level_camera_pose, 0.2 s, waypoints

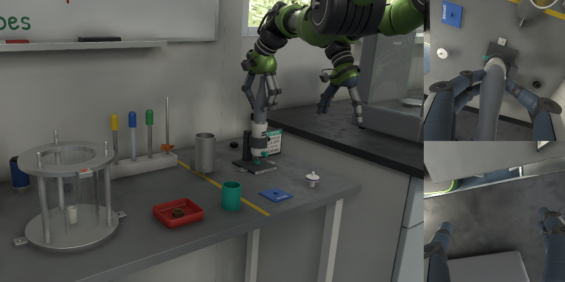R 389 291 1201, 0 100 0, -49 0 87, 126, tips 0 -75 146, 12 74 147, -12 74 147. L 141 252 1124, 4 100 -5, -72 6 69, 24, tips 0 21 144, 12 -20 145, -12 -20 145. Base. Camera 436, 1 31 95, 100 -3 0
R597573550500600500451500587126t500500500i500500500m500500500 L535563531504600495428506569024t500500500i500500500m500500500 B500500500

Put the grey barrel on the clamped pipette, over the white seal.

L535563531505600497418506557026t500502500i500498500m500498500
